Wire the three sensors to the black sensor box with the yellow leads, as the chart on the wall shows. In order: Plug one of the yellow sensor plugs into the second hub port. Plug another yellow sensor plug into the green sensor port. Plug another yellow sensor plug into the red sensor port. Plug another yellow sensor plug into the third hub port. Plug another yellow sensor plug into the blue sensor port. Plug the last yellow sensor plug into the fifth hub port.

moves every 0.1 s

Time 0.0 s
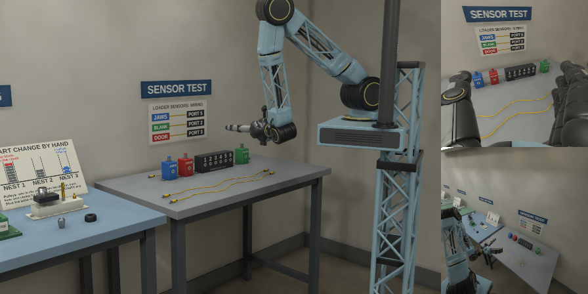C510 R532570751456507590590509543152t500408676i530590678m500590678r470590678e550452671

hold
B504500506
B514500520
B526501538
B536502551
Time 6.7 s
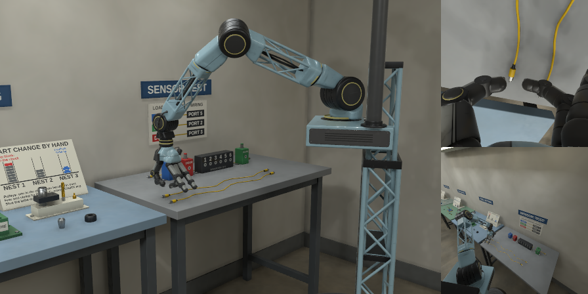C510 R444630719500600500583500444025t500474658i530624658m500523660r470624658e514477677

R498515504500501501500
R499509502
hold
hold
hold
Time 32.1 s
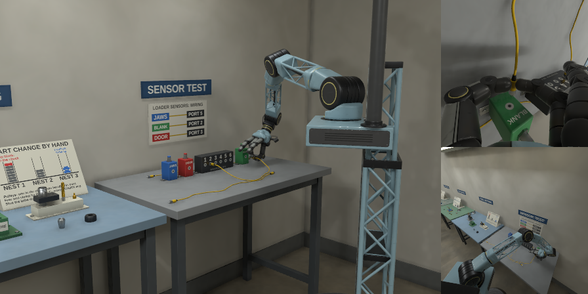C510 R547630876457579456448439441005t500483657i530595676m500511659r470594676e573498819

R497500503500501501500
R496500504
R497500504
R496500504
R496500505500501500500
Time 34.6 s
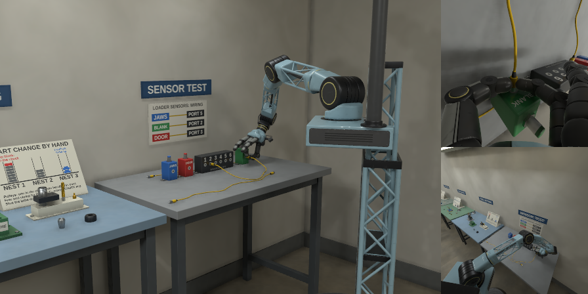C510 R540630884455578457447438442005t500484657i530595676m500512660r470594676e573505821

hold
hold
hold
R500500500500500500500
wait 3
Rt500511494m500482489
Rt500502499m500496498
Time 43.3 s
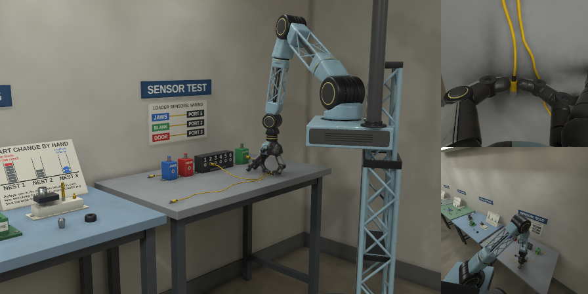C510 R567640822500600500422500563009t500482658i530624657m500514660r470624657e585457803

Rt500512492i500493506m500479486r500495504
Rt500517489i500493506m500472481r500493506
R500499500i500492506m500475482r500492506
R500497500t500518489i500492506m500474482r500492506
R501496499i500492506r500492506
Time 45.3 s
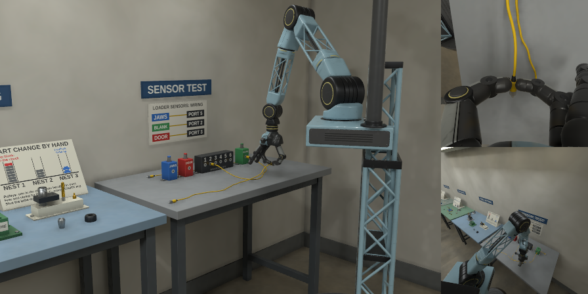C510 R567627822500600499422500563004t500483657i530615665m500511659r470615665e593448799

Ri500514489r500514489
hold
hold
hold
hold
R498492499501500501500
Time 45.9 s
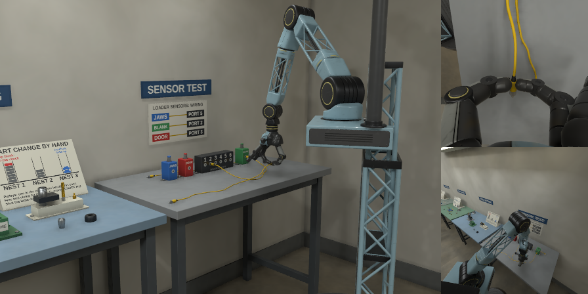C510 R567627822500600499422500563004t500483657i530626656m500511659r470626656e593448799

R494485498502499502500
R485481494505495504500
R478484491508492506500
R475491491509492507500
R478496491509493507500
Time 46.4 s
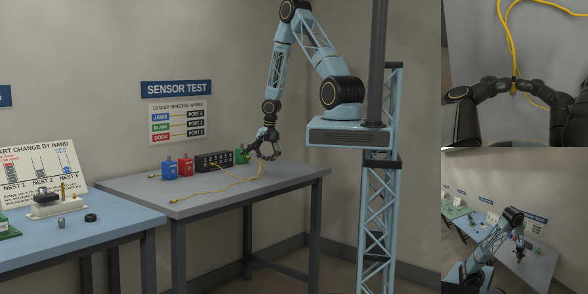C510 R558620819491599510417487554004t500483657i530626656m500511659r470626656e587440789

R480499492509493506500
R480498493509493506500e460499474
R480499492510492506500e461502476
R481500493511492506500e461505477
R481501493511492506500e461508479
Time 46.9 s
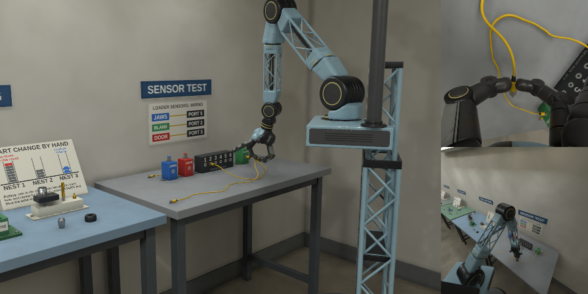C510 R548620815477594524413469539004t500483657i530626656m500511659r470626656e568440777

R476502492513490506500e462511480
R471503489516487506500e458516480
R464503487518484504500e453520475
R459503486517482502500e451521469
R456503485515480499500e456519466
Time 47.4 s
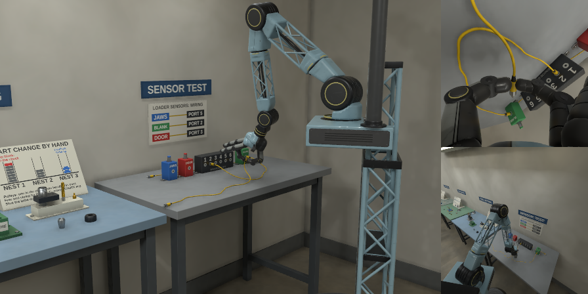C510 R530621810462584539410457505004t500483657i530626656m500511659r470626656e547448766

R454503485512478497500e464515467
R453503486509478495500e473510471
R452503486506477495500
R453502487503477495500
R455502488498477495500
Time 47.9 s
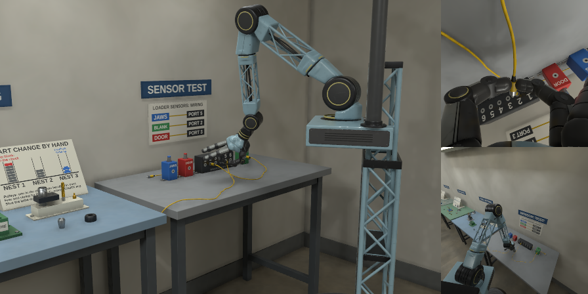C510 R506622803454583532413466464004t500483657i530626656m500511659r470626656e535452753

R461502490494479495500
R469501493491483497500e522496531
R476501496490486499500e524499535
R479501496490488499500e525502537
R484501498491490500500e525504538
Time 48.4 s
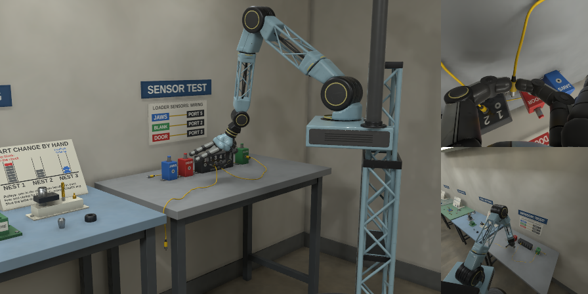C510 R491624799453588508424464446004t500483657i530626656m500511659r470626656e544452765

R487500500491492500500e525505538
R489501500492493501500e527508540
R488501500492494501500e526510538
R489501500492494501500e519511531
R486501501491493501500e507513520
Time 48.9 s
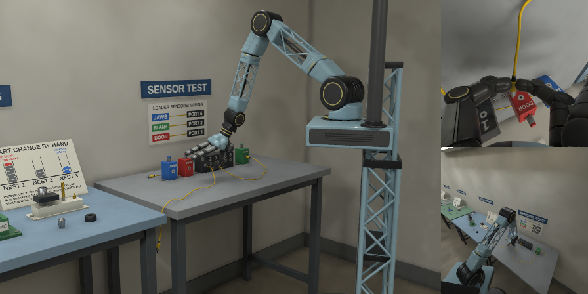C510 R485624798452587491431456443004t500483657i530626656m500511659r470626656e554455782

R484503501490492502500e492516508
R483506501488492502500e482520501
R482505502488491502500
R482507505487491502500
R481508508486491503500
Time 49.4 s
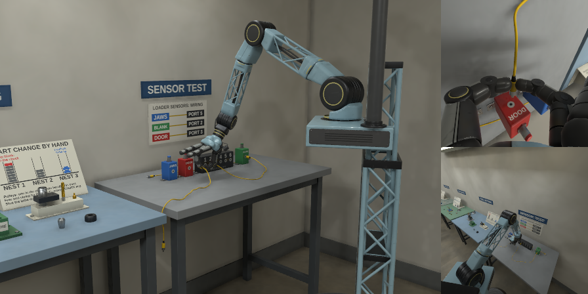C510 R477626799453582469440444443004t500483657i530626656m500511659r470626656e547466785

R484510510488493503500
R487508509492495502500
R493504505
hold
R500500500
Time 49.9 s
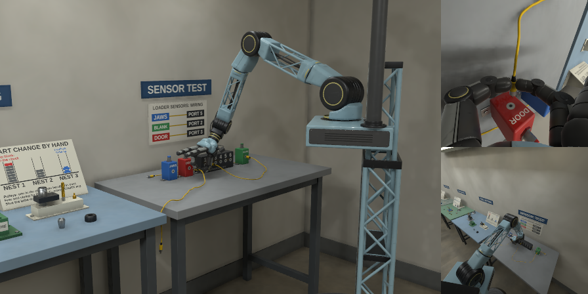C510 R472630802454577455446436446004t500483657i530626656m500511659r470626656e544477789

hold
hold
hold
hold
hold
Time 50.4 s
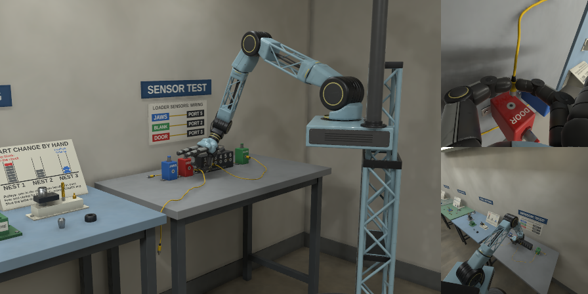C510 R472630802454577456446436446004t500483657i530626656m500511659r470626656e544476789

hold
hold
hold
hold
hold
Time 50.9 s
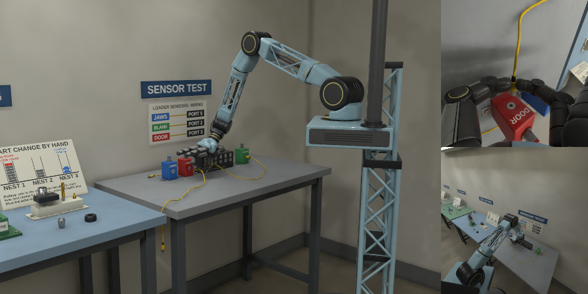C510 R472630802454577456446436446004t500483657i530626656m500511659r470626656e544476789

hold
hold
hold
hold
hold
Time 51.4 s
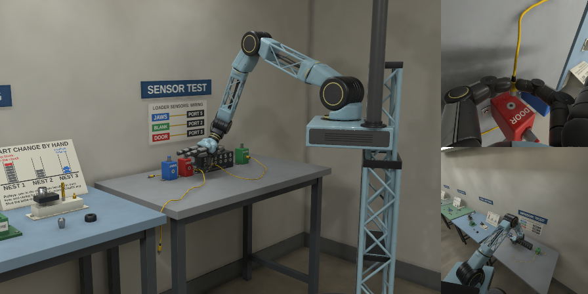C510 R472630802454577456446436446004t500483657i530626656m500511659r470626656e544476789

hold
hold
hold
hold
R499500501
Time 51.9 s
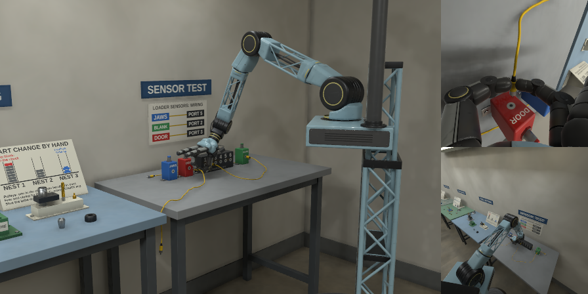C510 R472630802454577456446436446004t500483657i530626656m500511659r470626656e544476789

R497501503
R496501504
R496501504
R496500504
R496500504500500501500
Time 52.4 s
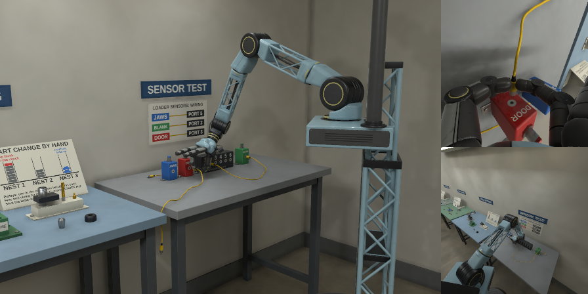C510 R470630804454577455446436446004t500483657i530626656m500511659r470626656e543478789

R496501504
R496501505
R495500505
R495499504
R496500504
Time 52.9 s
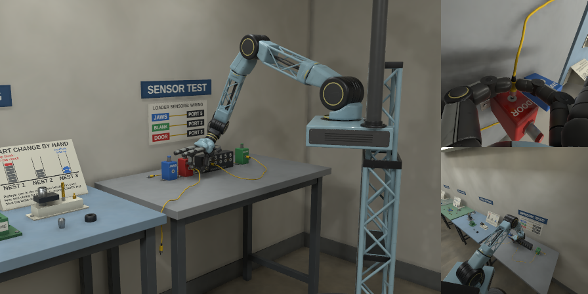C510 R467630806453576455446435446004t500483657i530626656m500511659r470626656e542480790

R496500504
R496500504
R495500505
R495500506
R494499507
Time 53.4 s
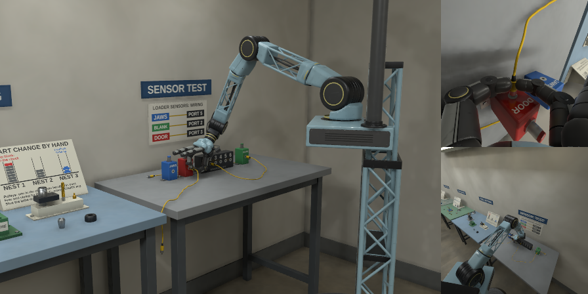C510 R466631807453576455446435446004t500483657i530626656m500511659r470626656e541482790

R493499508
R492499509
R493500508
R492499509
R491500510
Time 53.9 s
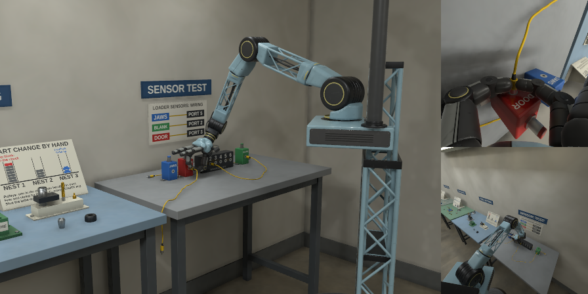C510 R465630809453576455446435446004t500484656i530626656m500511659r470626656e541483790

R499501501
R500501499
hold
hold
hold
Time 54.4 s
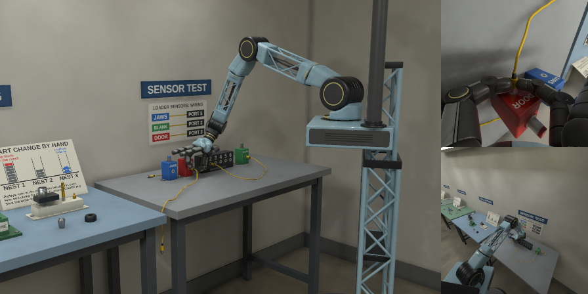C510 R465630809453576456446435446004t500484657i530626656m500512660r470626656e541482790

hold
hold
Rt500514492m500477486
R499500500t500505497m500490495
Rt500499500m500499500
Rm500501500
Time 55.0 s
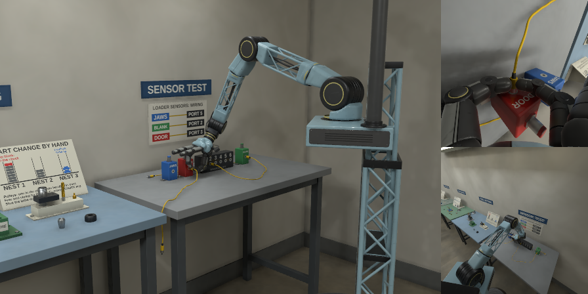C510 R465630809453576456446435446006t500483657i530626656m500512660r470626656e541482790

Rt500499500
Rt500499500m500501500
Rt500497500m500502500
Rt500493501m500508500
Rt500489501i500499501m500513500r500499501
Rt500489501m500513500
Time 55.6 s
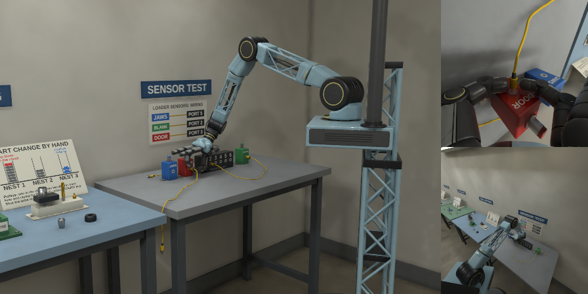C510 R464630809453576455446435446021t500476657i530626656m500520660r470626656e541482790

hold
Rt500496500
Rt500499500m500501500
hold
R501499500
R505494500501499500500
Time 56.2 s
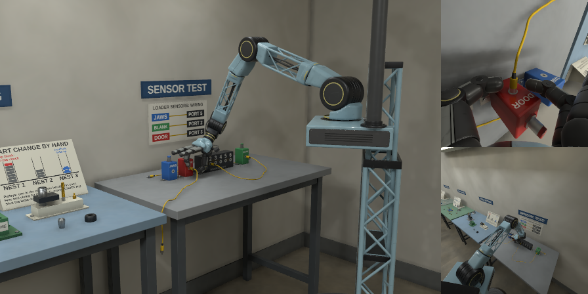C510 R465630809453576455446435446036t500469657i530625657m500529660r470625657e541482790

R510488499503499500500
R513482496509499501500
R514480491514499501500
R511477483520498501500
R509477476524498501500e516449473
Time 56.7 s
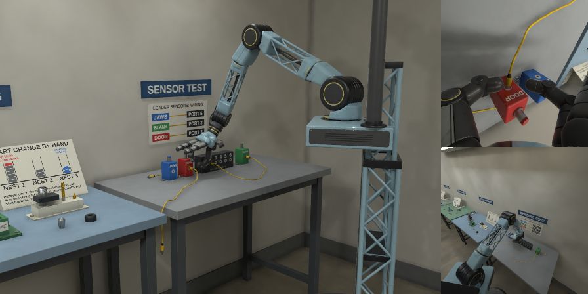C510 R470622806452582469449445434036t500469658i530625657m500529660r470625657e545466783

R505481475522497501500e517459479
R503487480517497501500e514473488
R499492483513497501500
R499492483512497501500
R500493483511497501500e509489497
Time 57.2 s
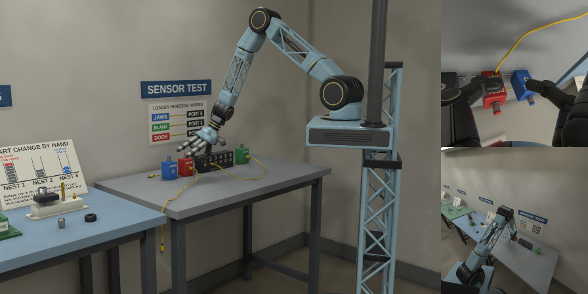C510 R471615796451587493454467418036t500469658i530625657m500529660r470625657e553452777

R500495486509498501500e500491488
R498497487507497500500e488492477
R498497487507497500500e481491467
R498496488508497501500e478491461
R499497488508498501500e478493459
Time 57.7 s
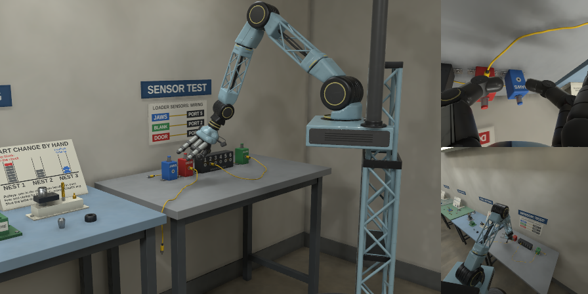C510 R471613790450587502458478412036t500469658i530625657m500529660r470625657e548448765

R498496488508498501500e479494458
R497496485509496501500e478495454
R496496482510495501500e478496451
R496496480511494501500e479497449
R496495479512494501500e482498450
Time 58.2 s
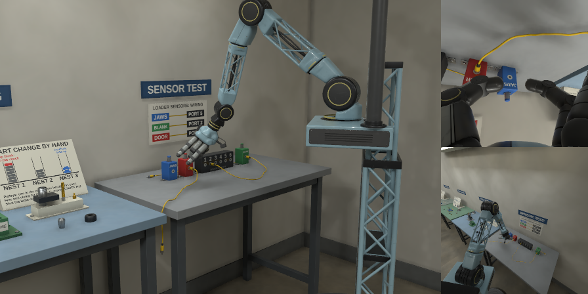C510 R469611782448585512466492407036t500469658i530625657m500529660r470625657e538445744

R495494471514491501500e485498448
R493494461516487501500e487498445
R492495453516483500500e489499444
R491496451514480499500e491501444
R490498450512479498500e493502448
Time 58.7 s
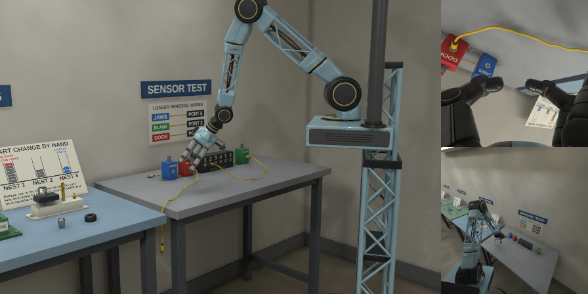C510 R466608763443580518490515402036t500469658i530625657m500529660r470625657e532444718

R490500449511478497500e496502454
R490502450510478496500e498502462
R490503450509478495500e500501469
R490505451507478494500
R490506451506478492500
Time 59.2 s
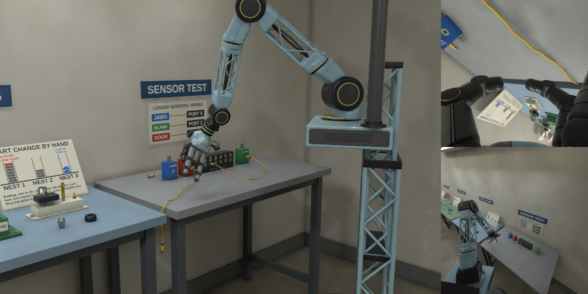C510 R460609737444582509530531410036t500469658i530625657m500529660r470625657e531445700

R490509452504478489500
R489510453503480486500
R491510462503483486500
R492509471502487487500
R493509476502490489500
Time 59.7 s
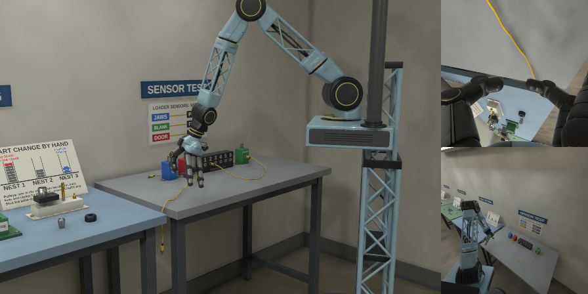C510 R456615716462592500563526427036t500469658i530625657m500529660r470625657e531445708

R492510477501490488500e491515554
R492516472502489484500e484527552
R492522471502488481500e477539545
R493526476502489481500e473544531
R495526482501492484500
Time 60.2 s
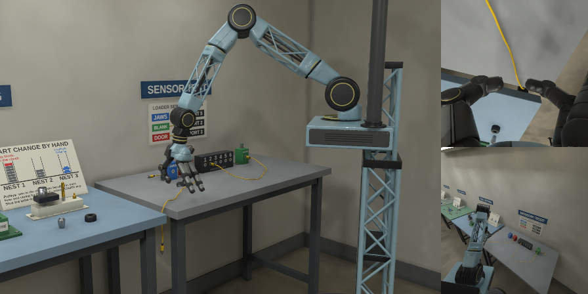C510 R453624703488599500581509442036t500469658i530625657m500529660r470625657e522459728

R497524490501495488500
R499520495501497493500
R500511498500498497500
R500503499
hold
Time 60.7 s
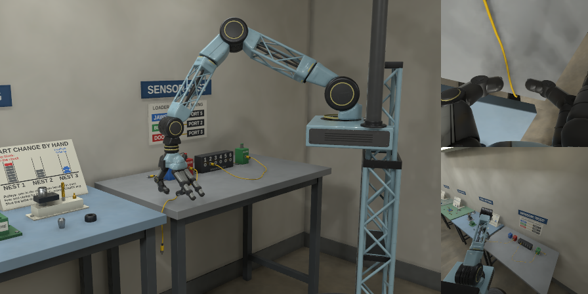C510 R452632700501600501585500447036t500469658i530625657m500529660r470625657e515471731

hold
R500493500
R500484500
R500473500
R501468500
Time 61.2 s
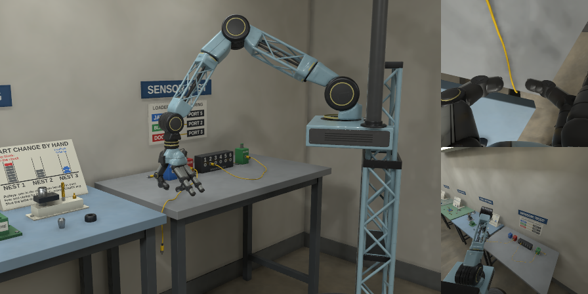C510 R452626700500600500585500447036t500469658i530625657m500529660r470625657e518467732

R500464500
R501464500
R500470500
R500479501
R500490500
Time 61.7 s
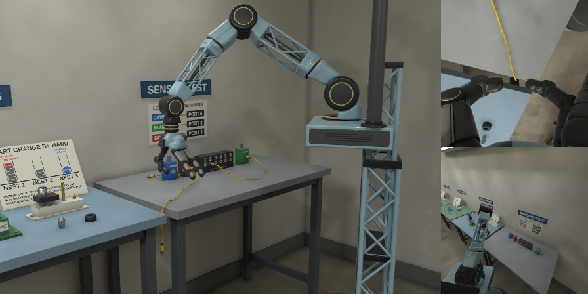C510 R452610700500600500585500447036t500469658i530625657m500529660r470625657e525457733

R500496500
hold
hold
R498506499500499500500t500502500m500498500
R497512498500498500500t500505500m500495500
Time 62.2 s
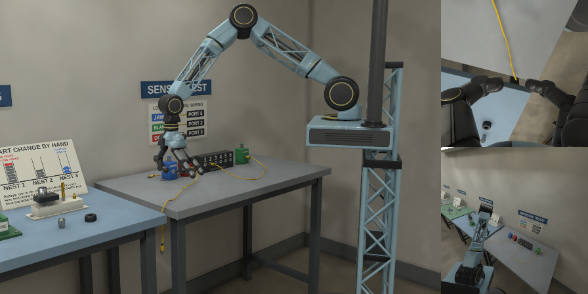C510 R452611700500600500585500448034t500470657i530625657m500528660r470625657e525457734

R495521496500497500500t500501500m500499500
R494527495500496500500t500505498i500498502m500493497r500498502
R494534494500495500500t500499500i500499500m500499500r500499500
R494539494500494500500t500499500m500499500
R495537496500494501500t500505498i500498501m500491497r500498501
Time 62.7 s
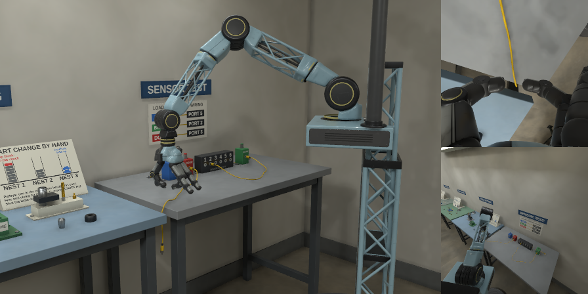C510 R449627697501600500589499455028t500472657i530620661m500523659r470620661e517468732

R498532498500495501500t500501501i500504497m500500501r500504497
R499524499500496501500t500502500m500498500
R500517499t500499501i500505496m500505502r500505496
R500509500t500500501i500505496m500503501r500505496
R501503500500499500500i500503497r500503497
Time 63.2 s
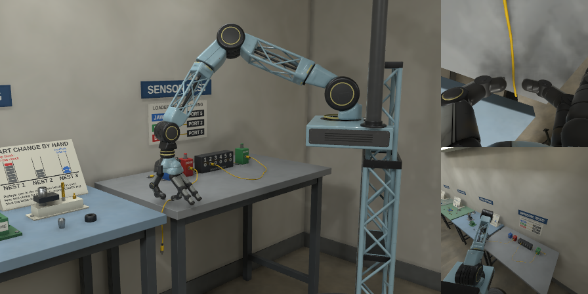C510 R449636696501600500591500459025t500474658i530623659m500522659r470623659e512477731

hold
Ri500502498r500502498
Rr500504497
R500502500500500501500i500504496
R500504500r500502498
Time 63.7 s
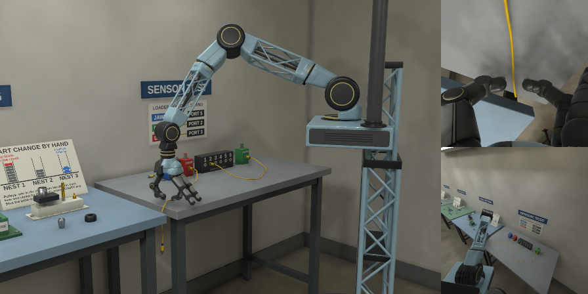C510 R449637696500600500592500460026t500474658i530622659m500523660r470625657e512477731

R500506500
R500506500
R500506501
R500506500
R500506500
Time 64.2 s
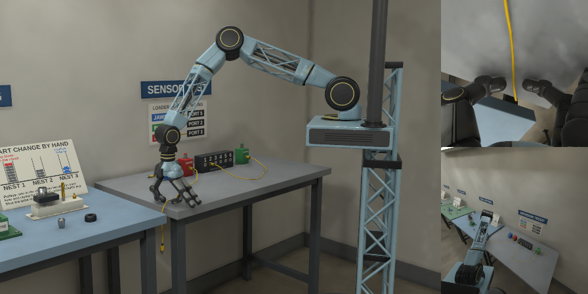C510 R449640696500600500592500460026t500474658i530622659m500523660r470625656e511479730

R500506500
R500506501
R501500500i500502498
R501499500i500503498m500500501
Ri500505496
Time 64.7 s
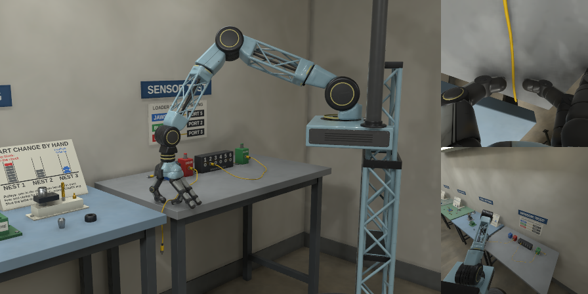C510 R449640696500600500592500460026t500474658i530623658m500523660r470625656e511479730

Ri500502498
hold
hold
Rt500503500m500497500
Rt500505500m500495500
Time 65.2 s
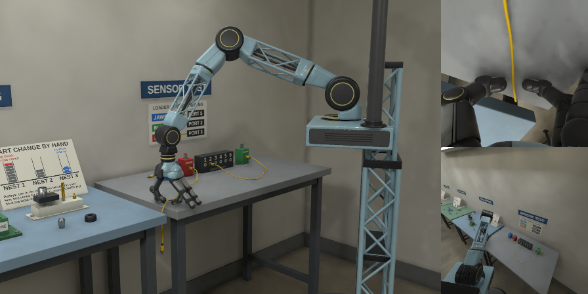C510 R449640696500600500592500460023t500476658i530622659m500522660r470625656e511479730

Rm500495500
Rt500504500m500495500
Rt500503500m500495500
Rt500503500m500495500
Rt500504500m500495500
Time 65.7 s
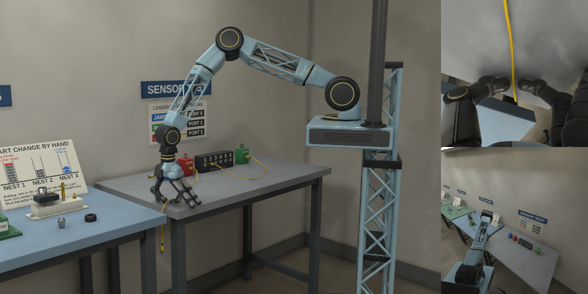C510 R449640696500600500592500460010t500481658i530622659m500514660r470625656e511479730

Rt500504500m500495500
Rt500504500m500495500
Rt500504500m500495500
Rt500504500m500495500
Rt500505500m500495500
Rt500502498m500497498
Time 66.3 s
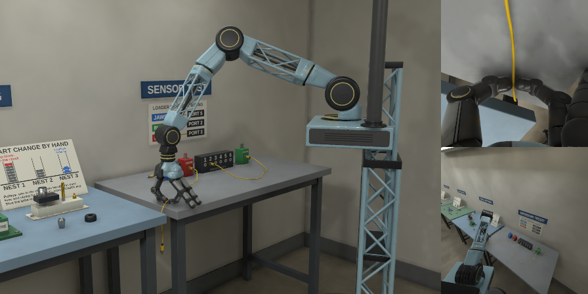C510 R449640697500600500592500460001t500485659i530622659m500509661r470625656e511479730

Rt500510494i500500499m500485491r500495504
Rt500517489i500496503m500475482r500493506
Rt500520487i500493505m500471478r500493506
Ri500492506r500492506
R500499501i500492506m500474480r500492506
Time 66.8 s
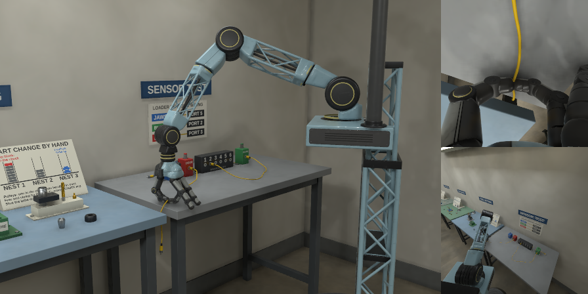C510 R449640696501600500592499460000t500489656i530616664m500506658r470617663e511479731

R499496502i500493505r500492506
R499493502500500502500i500494505r500492505
R500491502i500496503r500492505
R500487502r500492505
R501483502r500492505
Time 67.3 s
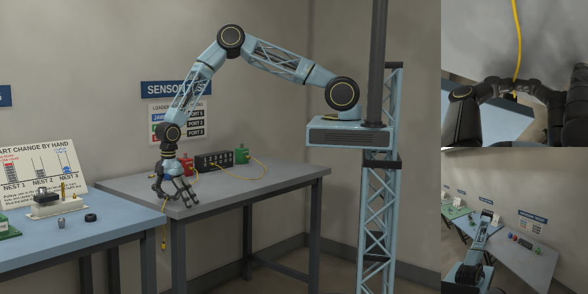C510 R449636697500600500592500460000t500489657i530609670m500506658r470604672e513476731

R501480503r500494503
R501483502i500499500r500497501
R500490501r500498500
Ri500499500r500497501
Ri500495503r500496502
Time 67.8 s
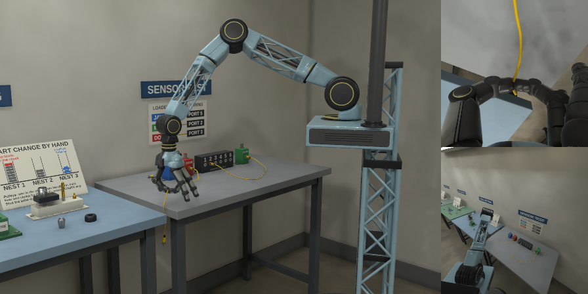C510 R449630698499600500592501460000t500489657i530607671m500506658r470597675e515471733

Ri500493504
hold
hold
Ri500498501
Ri500498501
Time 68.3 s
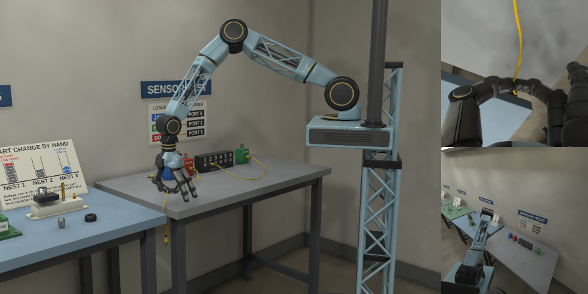C510 R449630698499600500592501460000t500489657i530600674m500506658r470594677e515472733

hold
Ri500498501
hold
hold
hold
